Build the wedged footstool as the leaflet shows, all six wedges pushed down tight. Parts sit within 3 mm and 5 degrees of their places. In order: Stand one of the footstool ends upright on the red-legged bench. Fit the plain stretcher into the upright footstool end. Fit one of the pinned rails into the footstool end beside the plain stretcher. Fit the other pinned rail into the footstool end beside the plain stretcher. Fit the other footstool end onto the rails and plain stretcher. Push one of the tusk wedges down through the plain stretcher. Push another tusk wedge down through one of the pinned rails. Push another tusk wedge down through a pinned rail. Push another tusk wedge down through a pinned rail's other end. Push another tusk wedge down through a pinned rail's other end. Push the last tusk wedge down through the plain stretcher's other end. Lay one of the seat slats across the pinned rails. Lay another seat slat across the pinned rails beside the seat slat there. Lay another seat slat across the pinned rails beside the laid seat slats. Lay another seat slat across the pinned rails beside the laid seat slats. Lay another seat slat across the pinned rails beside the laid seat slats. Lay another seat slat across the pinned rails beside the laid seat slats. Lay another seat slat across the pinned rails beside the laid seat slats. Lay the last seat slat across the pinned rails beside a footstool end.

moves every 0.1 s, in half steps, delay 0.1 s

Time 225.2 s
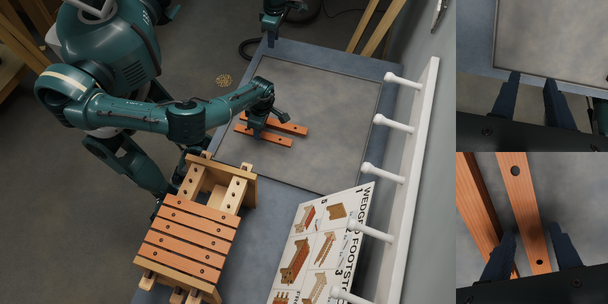C559 R507758418500600500462500408042e462668369 L520722487500600501462501408030e485674551

hold
R500500500
R500500500500500500460
R500500500500500500460
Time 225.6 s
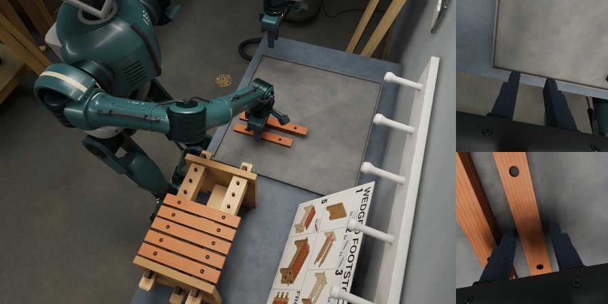C559 R507759418500600500462500408040e463668369 L520722487500600501462501408030e485674551

R500500500500500500460
hold
hold
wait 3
R499466496
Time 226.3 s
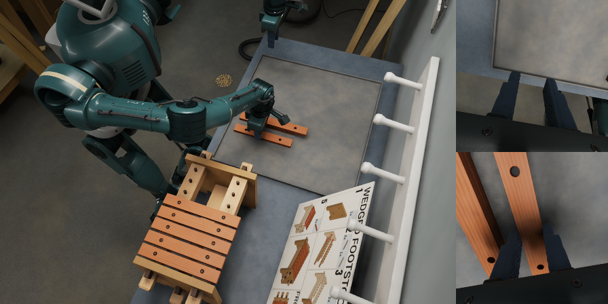C559 R507759418500600500462500408027e463668369 L520722487500600501462501408030e485674551

R497430492
R490408479
R481406465e474436458
R477406455e466436449
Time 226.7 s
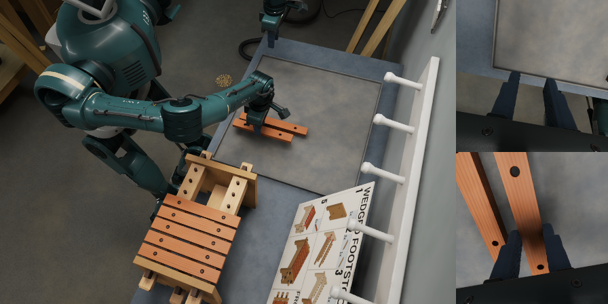C559 R505744415501600500462500408027e459658362 L520722487500600501462500408030e485674551

R474408452e460440449
R473408451e456444451
R474406449499498501500e453448454
R473410445e450454454
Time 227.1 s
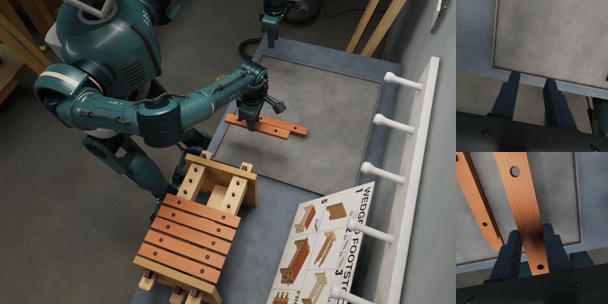C559 R500725405501600500462500408027e450645352 L520722487500600501462500408030e485675551

R470418442e446460452
R463430432e439468445
R458442423e433478440
R454460413e427490437
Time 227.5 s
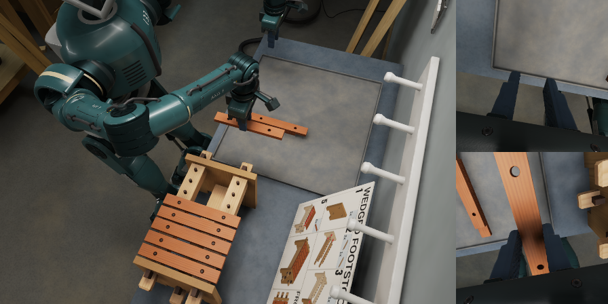C559 R493708392501600500462500407027e437639340 L520722487500600500462500408030e485674551

R452476409500498503500e424498440
R450490406
R450498406
R448502404
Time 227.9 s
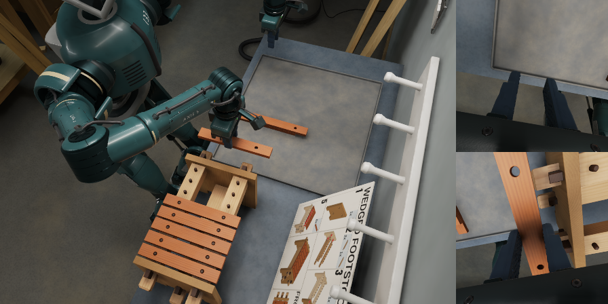C559 R482704373500600501463500407027e420640327 L520722487500600500462500408030e485674551

R448500404e416522454
R448500404e415522461
R450504409e420528467
R460518424e436532474
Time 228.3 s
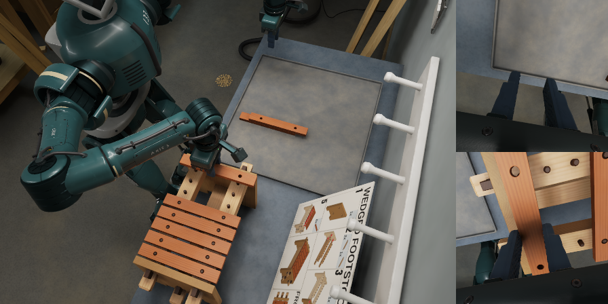C559 R471704353500600501463501407027e403646318 L520722487500600500462500408030e485674551

R473528442e457528483
R486522469
R496508490
hold
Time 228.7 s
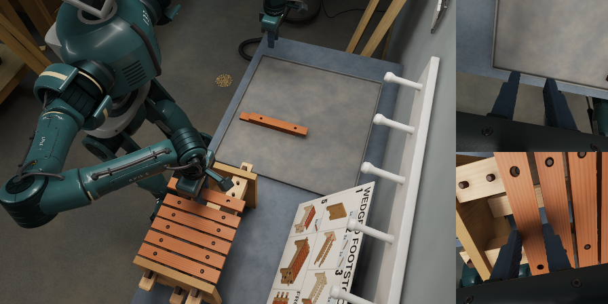C559 R466708343500600501463500407027e397650316 L520722487500600501462501408030e485674551

hold
R500508500500498500500
R500518500
R500522500499498499500
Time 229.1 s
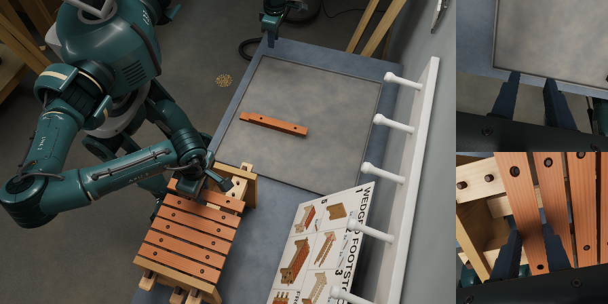C559 R466709343500600500464500407027e397650316 L520722487500600501462501408030e485674551

R501518501
R501510501
hold
hold
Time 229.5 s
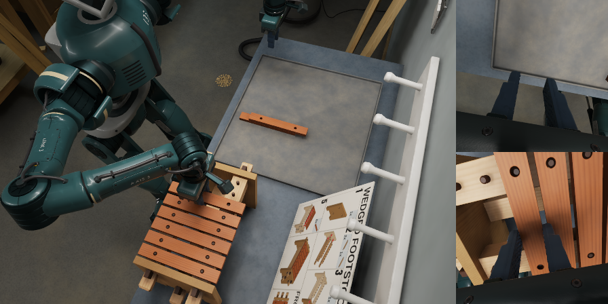C559 R466712343500600499464499407027e397651315 L520722487500600501462501408030e485674551

R500500500501500501510
R500500500501500501509
hold
hold
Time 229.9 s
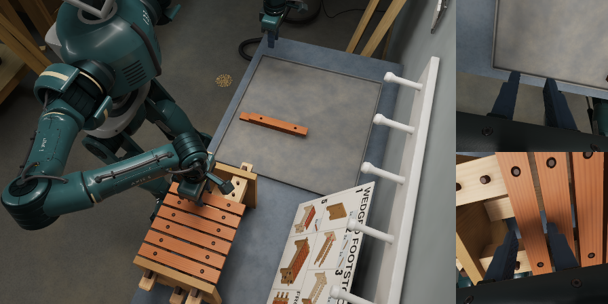C559 R467712343500600500464500407036e397651315 L520722487500600501462501408030e485674551

R503496503
R511478517
R524462538500500500506
R540468568
R552488587500502500500e580464533
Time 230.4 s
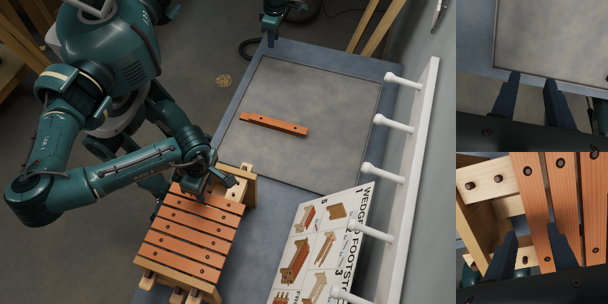C559 R469708346500600500464500407041e401649317 L520722487500600501462501408030e485674551

R559498597e588464542
R559500600501502499500e590470549
R559498600e588478556
R559500600501502499500e587484560
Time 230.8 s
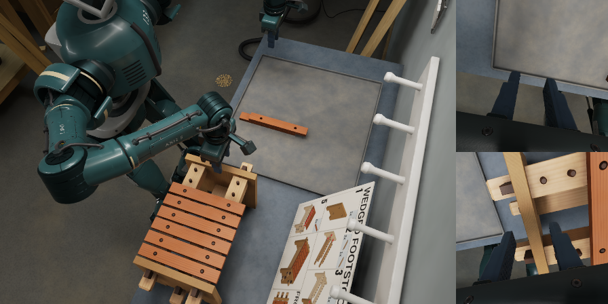C559 R482707368500600500463500407042e423641328 L520722487500600501462501408030e485674551

R560504598e584490566
R560510598
R555526596
R553538591
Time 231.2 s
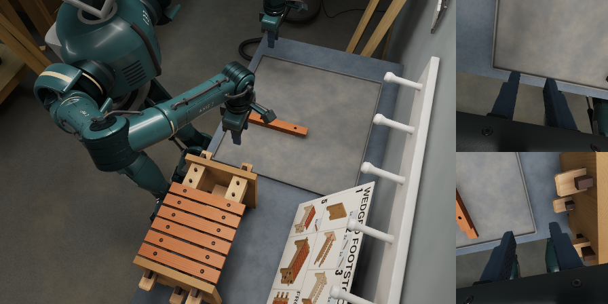C559 R494708389500600500462500407042e441640343 L520722487500600501462501408030e485674551

R550554586501502499500e569526573
R546566582e563532573
R542574577
R542578575
